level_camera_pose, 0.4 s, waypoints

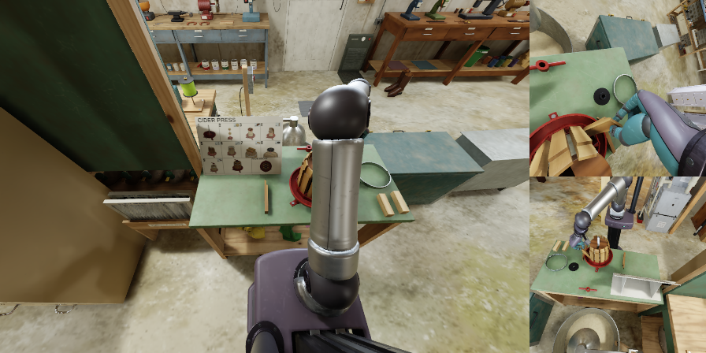R 343 530 552, -19 93 -33, 82 33 46, 0, tips 15 36 124, 16 55 125, 6 45 63, -10 43 56, -22 42 51. Base. Camera 772, 0 81 59, 100 0 0
R586632388481593467582533546000t500500500i500500500m500500500r500500500l500500500 B500500500

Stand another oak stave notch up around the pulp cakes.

R582632382491599485586515548000t501509497i501493498l501500501
